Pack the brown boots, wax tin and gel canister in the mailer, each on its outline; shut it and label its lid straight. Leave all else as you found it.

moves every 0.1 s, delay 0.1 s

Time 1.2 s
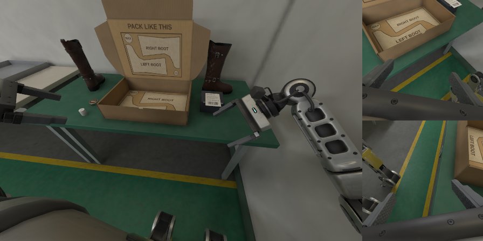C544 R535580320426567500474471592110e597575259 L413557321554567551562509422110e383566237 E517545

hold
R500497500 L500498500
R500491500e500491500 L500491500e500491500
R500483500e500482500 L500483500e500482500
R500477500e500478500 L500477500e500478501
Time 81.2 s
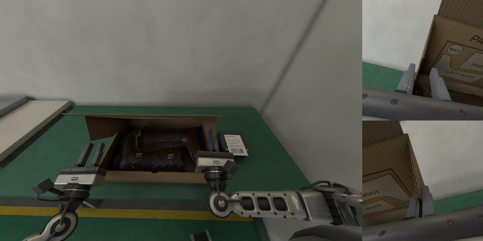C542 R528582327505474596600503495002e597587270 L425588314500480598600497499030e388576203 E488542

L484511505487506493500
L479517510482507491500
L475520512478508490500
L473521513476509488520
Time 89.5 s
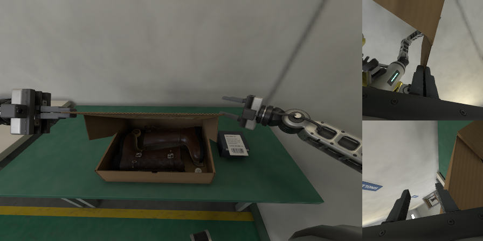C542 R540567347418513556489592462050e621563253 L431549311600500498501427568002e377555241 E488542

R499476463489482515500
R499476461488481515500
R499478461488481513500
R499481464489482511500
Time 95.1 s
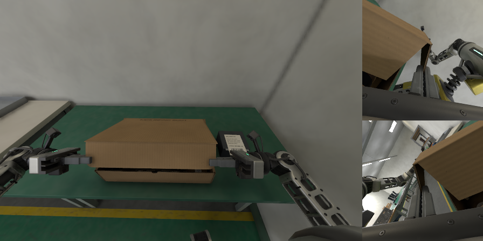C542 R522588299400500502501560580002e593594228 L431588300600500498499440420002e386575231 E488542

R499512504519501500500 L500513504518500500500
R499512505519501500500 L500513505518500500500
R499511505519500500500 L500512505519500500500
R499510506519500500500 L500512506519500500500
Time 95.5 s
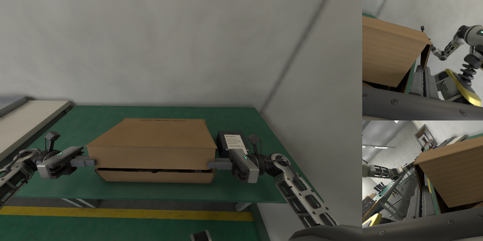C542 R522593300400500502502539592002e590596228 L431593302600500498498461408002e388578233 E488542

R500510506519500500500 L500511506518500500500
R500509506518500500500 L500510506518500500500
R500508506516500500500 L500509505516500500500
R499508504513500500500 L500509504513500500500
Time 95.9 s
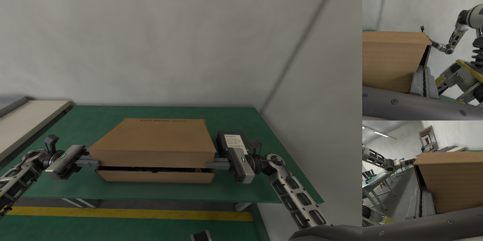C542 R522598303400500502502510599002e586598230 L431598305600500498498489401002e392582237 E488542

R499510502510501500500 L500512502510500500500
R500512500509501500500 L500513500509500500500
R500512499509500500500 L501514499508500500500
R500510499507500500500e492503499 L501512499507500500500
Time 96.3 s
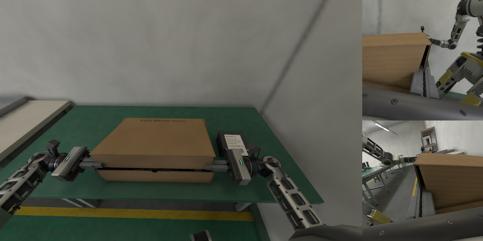C542 R522602303400500502502501600002e584599230 L431602305600500498498499400002e394583239 E488542

R500505499 L501506499
hold
R500499500502500500500
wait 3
R500498500
hold
R500498499
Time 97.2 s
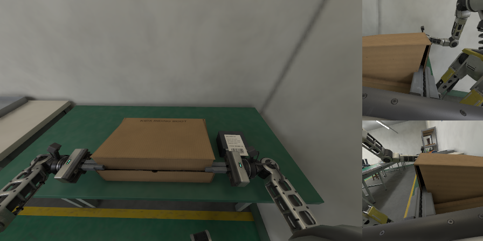C542 R522605303400500502502497600002e582600230 L431605305600500498498503400002e395584239 E488542

hold
hold
R500498500497500500510 L500500499496500501510
R500498499492500500512 L500500498491500501512
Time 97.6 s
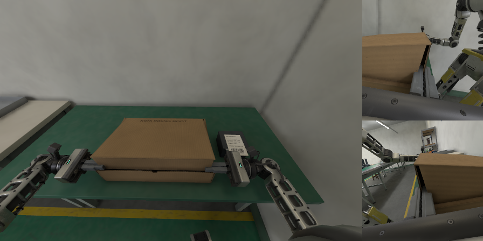C542 R522604303400500502502498600002e583600230 L431604304600500498498502400002e395584239 E488542

R500499499494500500500 L500501499493499501500
R502502500497500500500 L498500500
R512501500 L488500500
R522500500 L477499500
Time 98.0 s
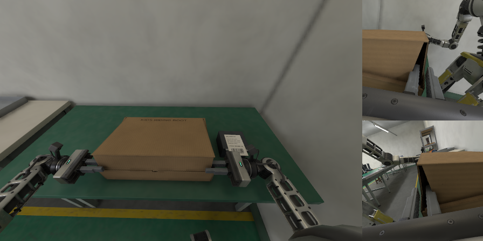C542 R522604303400500502502506600014e584599230 L431605304600501499499494400014e394584238 E488542

R526499500498500501500 L473497500
R524499500495501503500 L476494497501499501500
R516497501491503505500 L487489490502495505500
R507495501487505506500 L499485483503492509500
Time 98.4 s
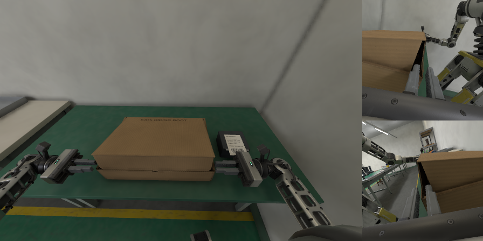C542 R532603303400498503503510599014e588597229 L420603304600501499499494400014e392581241 E488542

R503494502485505507500 L509482478502490512500
R503495504485505507500 L516481477502489513486e476470441
R503496505485506506500 L523479481502488513500
R502496505484506506500 L530477488501488514500
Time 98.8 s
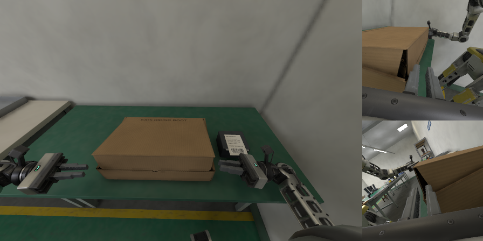C542 R535601304401490511508531595014e587597226 L423596295597518514515499401012e383572218 E488542

R502497506483506507500 L536476498500488514500
R503498507484506507500 L540477509499489514500
R503499507484507506500 L539481518497490513500e493487513
R502499508485507505500 L537485525496490512500e501514525
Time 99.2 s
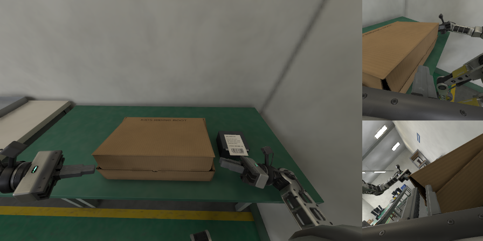C542 R536600307405484525512557581014e586596221 L441585295586541532533504406000e375554209 E488542

R501500508485506505500 L536490532495491511500e511538541
R502501508484506505500 L536495538494493511500e518543558
R502501508484507505500 L533503539493494510500e522533563
R502502508484507504500 L529510535493496509500
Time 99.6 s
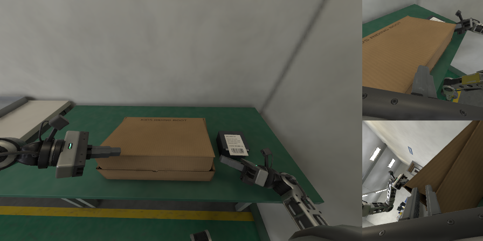C542 R537600310409485539514575564014e585595218 L456582309573557537543503410000e382569231 E488542

R502503508483507504500 L519518521495498506500
R502503508483508504500 L508524505497499502500
R501503507484508503500 L502529495
R501503508484508503500 L500531494
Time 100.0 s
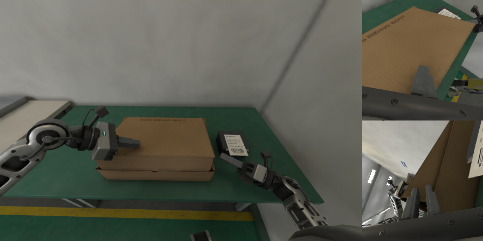C542 R537601314415491552515590541014e587592214 L463591315568564535545500411000e387575238 E488542

R502504509484508503500 L500530495
R503504508484509502500 L499526496
R503505508484509502500e511492496 L499521498
R503506508484509502500e515491500 L500517499
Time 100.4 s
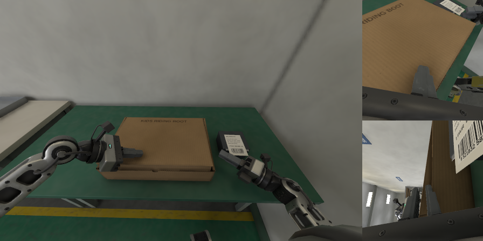C542 R538603317423502563515598516014e591589212 L463602314568564535545500411000e388577234 E488542

R503506509484509501500e521487503 L501514500
R504506508484510501500e529482509 L500514500
R505507507485510501500e535477514 L499510500
R505507505487509500500
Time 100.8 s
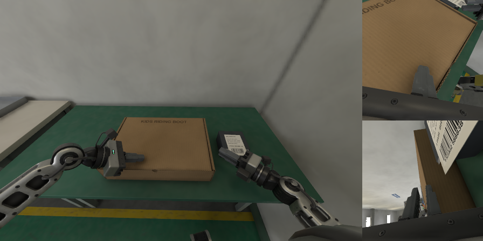C542 R540605321431515571514599493014e599584214 L463608314568564535545500411000e388579233 E488542

R506507504489509500500
R506506502490509500500e549450550 L500501500499502501500
R507506501491509499500e539451554 L500497500499505501500
R510507500491510498500e523462544 L499490502500506500500
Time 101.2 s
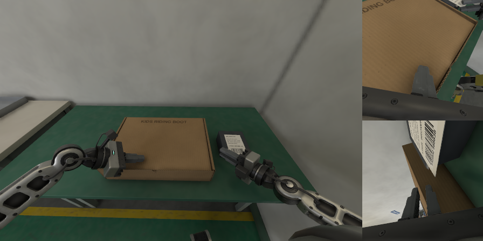C542 R542608322442529576511595472014e622562235 L463608313569564533543500410000e388579234 E488542

R512506497490513498500 L495477507
R513507494491516498521 L491467514500501500500
R514507494493517497500 L487468522
R514506493495517496500 L484473529
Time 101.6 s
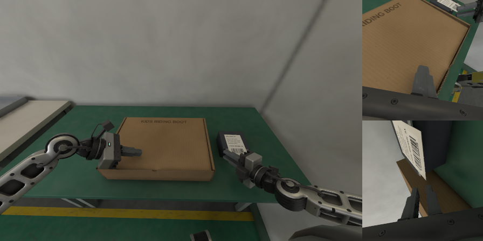C542 R547611320459541582506590457035e625556243 L460597318570564530539500408000e388575240 E488542

R514505492498518497500 L481479532
R513504492501518498500 L482485530
R513502492504518498500 L486491523
R512501492507517499500 L491495515
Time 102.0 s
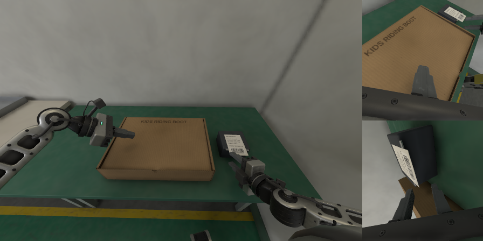C542 R553613317481545587499589454035e622562237 L453590330571564530539500408000e389572248 E488542

R511501492510514499500 L496498507
R510500493514510498500e483517475
R509499494516505497500e487510481
R507498494517501496500e491506486
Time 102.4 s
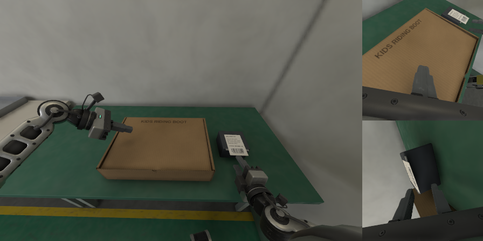C542 R558614314502528596493596472035e613573223 L451588334571564530539500408000e390572251 E488542

R505498495516500496500
R504498496514501497500
R503498497512500497500
R503498498509500498500
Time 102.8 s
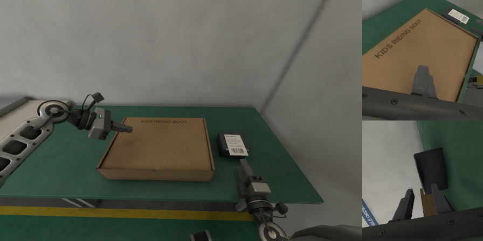C542 R560613311504508600498600492035e610575220 L451588334570564530539500408000e390572251 E488542

hold
R500500500501500500500
hold
hold
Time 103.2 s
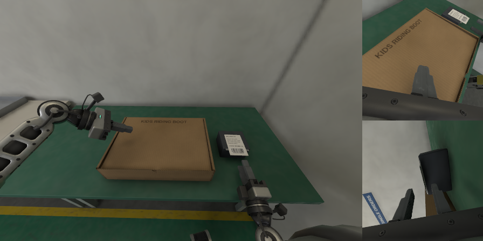C542 R561612311504500600499600500035e610576220 L451588334570564530539500408000e390572251 E488542

hold
hold
R500501500
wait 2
R501501510500500499500
R502501520
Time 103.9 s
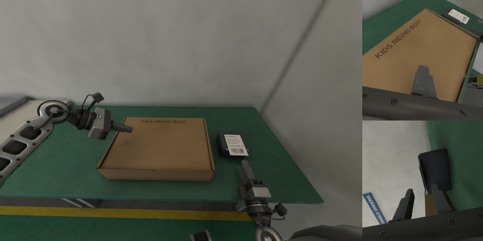C542 R561613311504500600499600500035e609577221 L451588334570564530539500408000e390572251 E488542

R502500524
R502500522
R501500519
R501500516
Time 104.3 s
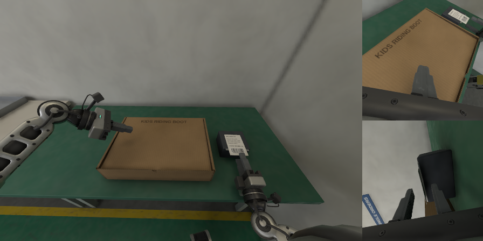C542 R562613321504499600500600501035e608580225 L451588334570564530539500408000e390572251 E488542

R501500509
hold
hold
R500500500500500500465
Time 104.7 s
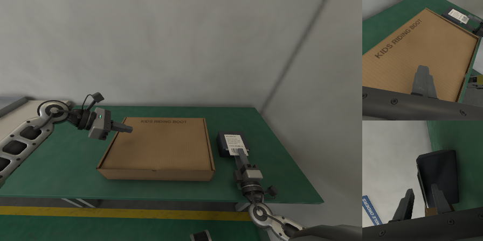C542 R562613325504500600500600500035e608581227 L451588334570564530539500408000e390572251 E488542

hold
hold
hold
hold
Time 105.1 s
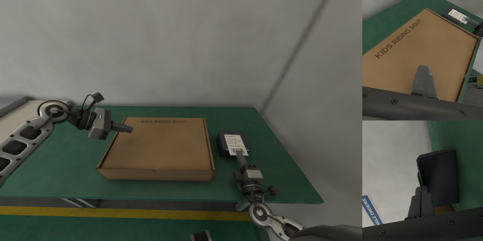C542 R562613325504499600500600501000e608581227 L451588334570564530539500408000e390572251 E488542

hold
Re504498506
Re509495515
Re511492520
Re510492522
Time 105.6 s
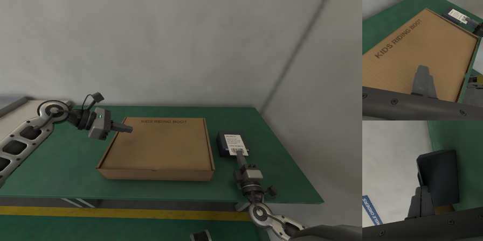C542 R562613325504499600500600501000e610580230 L451588334570564530539500408000e390572251 E488542

R500499500e510492520
R499490498e509490513
R499480497
R499473496
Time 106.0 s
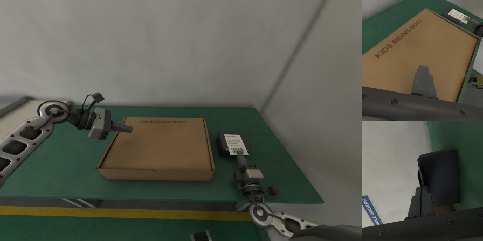C542 R562610324504500600500600500000e615575238 L451588333570564530539500408000e390572251 E488542

R498470497499500500500
R489468499498500500500
R478468500497500500500
R466474500497500500500
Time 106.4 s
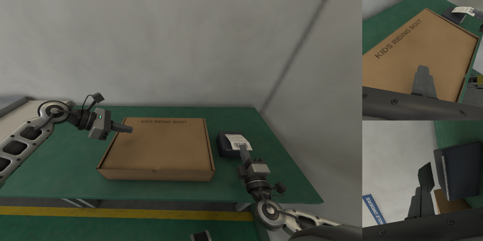C542 R558597323504502600500600498000e617572238 L451589334570564530539500408000e390572251 E488542

R457483500497499500500
R452490500497499500500e460545502
R450494500496499500500e453545505
R449496500496499500500e448541506
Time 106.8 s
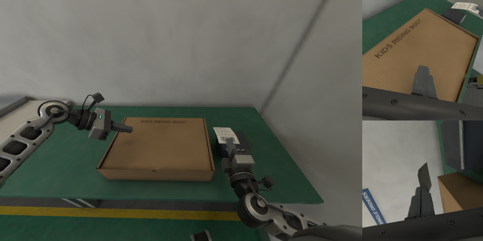C542 R539590323504508600500600492000e600591239 L451588334570564530539500408000e390572251 E488542

R449498500496499500500e447533509
R449500500496499500500e451525522
R449501499496499500500e455518533
R450502499496499500500e455513532
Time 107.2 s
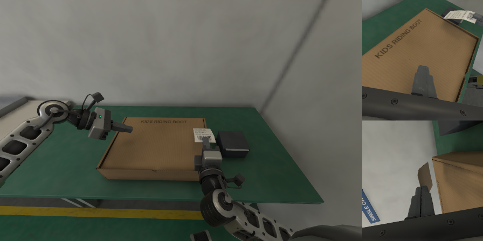C542 R517589323503514599500599486000e578603248 L451588334570564530539500408000e390572251 E488542

R450502500496499500500e453509526
R450503500496500500500e452505523
R450504499496500500500e453500522
R453505499496499500500e457498517
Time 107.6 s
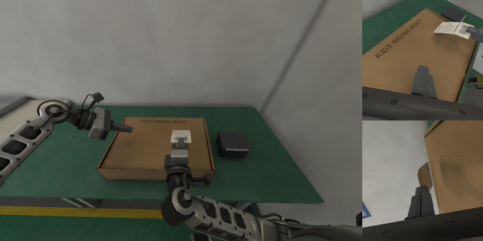C542 R495590323503520598500598480000e557605258 L451588334570564530539500408000e390571251 E488542

R458506500496499501500e464495518
R468508500497499501500e474494515
R479508500498499500500e485495511
R490505499e493498507
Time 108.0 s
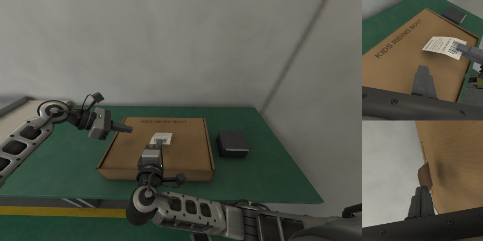C542 R478593322502524597500597476000e545603264 L451588334570564530539500408000e390572251 E488542

R497501500
hold
hold
R501508499 L510501503500501500500
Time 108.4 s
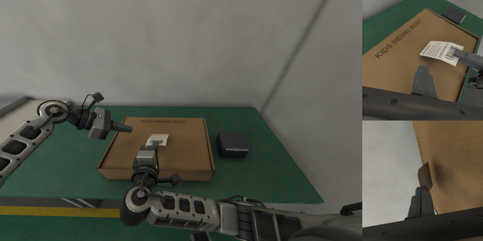C542 R477594322502525597500597475000e544603265 L451588334570564530539500408000e390572251 E488542

R501517497 L522502506500503500500
R501521496 L530504509500504500500
R500520496 L533507510500504501500
R500518497 L535509510500503500500
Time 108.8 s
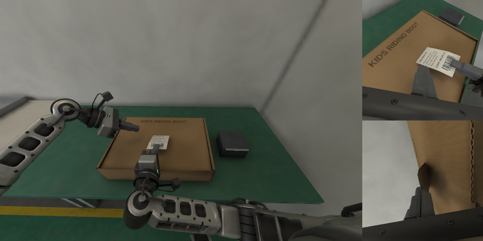C542 R477600321502525597500597475000e546604263 L459589336572564528536500407000e394573256 E488542

R501516498 L534512509500502500500
R501510499 L530518507
R500503499 L525522505
L516522503500500500500
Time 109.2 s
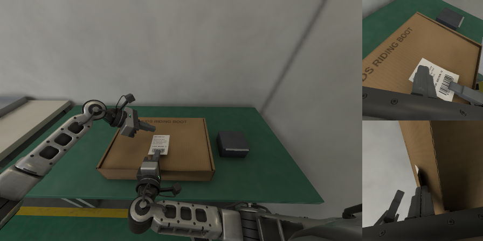C542 R477606320502525597500597475000e547604262 L475596340572565525533500405000e404577264 E488542

L509518501
L504515500
L502514500
L501513500
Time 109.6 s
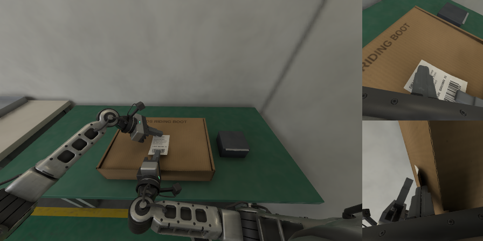C542 R477606320502525597500597475000e547604262 L479604341572565525532500405000e407579263 E488542

L500511500
L500507500
R500499500500500500514
R500497500
